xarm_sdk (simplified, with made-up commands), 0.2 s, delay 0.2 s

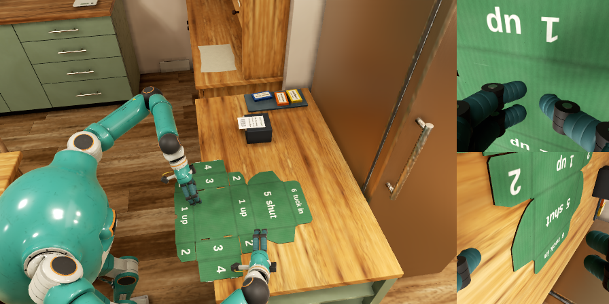R 650 -156 922, 29 79 -54, -5 58 81, 90, tips 0 -54 145, 12 53 146, -12 53 146. L 452 86 904, 27 -34 -90, 8 94 -33, 10, tips 0 14 146, 12 -14 147, -12 -13 147. Base. Camera 490 -683 1898, 8 70 -71, 99 -14 -3
right.set_servo_cartesian([649.8, -156.5, 922.2, 123.5, 12.1, 167.5])
right.set_gripper_position(605)
right.move_thumb(0.0, -54.0, 145.3)
right.move_index(11.5, 53.0, 146.4)
right.move_middle(-11.5, 52.7, 146.4)
left.set_servo_cartesian([451.9, 86.2, 904.0, -159.6, 16.2, -178.9])
left.set_gripper_position(70)
left.move_thumb(0.0, 14.3, 145.7)
left.move_index(11.5, -13.6, 146.6)
left.move_middle(-11.5, -12.9, 146.6)
base.move(0.0, 0.0, 0.0)

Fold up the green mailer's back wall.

right.set_servo_cartesian([663.6, -148.4, 929.3, 104.8, 1.9, 169.9])
right.move_thumb(0.0, -53.8, 145.3)
right.move_index(11.5, 53.9, 146.5)
right.move_middle(-11.5, 53.0, 146.4)
left.set_servo_cartesian([407.3, 43.2, 882.5, -152.8, 10.3, -180.2])
left.set_gripper_position(72)
left.move_thumb(0.0, 13.9, 144.8)
left.move_index(11.5, -13.9, 146.9)
left.move_middle(-11.5, -13.2, 146.5)
base.move(0.1, 0.0, 0.0)
